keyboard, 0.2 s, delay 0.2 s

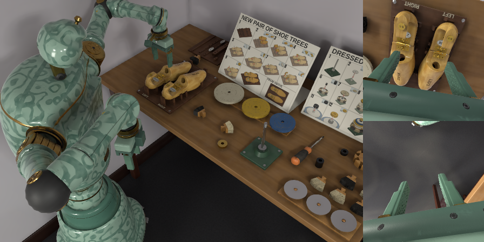R -197 862 713, -1 100 0, 20 0 98, 53. L -137 943 1322, 1 100 -2, -71 2 70, 80. Base. Camera 1982, -4 71 71, 100 6 0

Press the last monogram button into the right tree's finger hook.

L> r8 z30
